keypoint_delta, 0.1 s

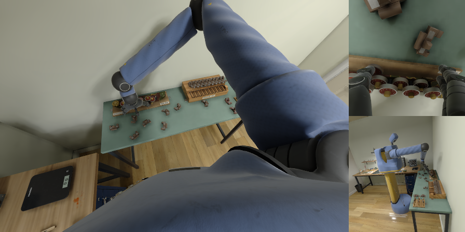R -282 684 509, -20 89 40, -92 -4 -39, 152, tips 0 -92 176, 15 90 178, -15 89 178. Base. Head -16 57. Camera 1525, 0 84 54, 100 0 0

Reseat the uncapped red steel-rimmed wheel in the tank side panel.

R502501505497502500497499499t500501501i500500499m500500500 B500500500
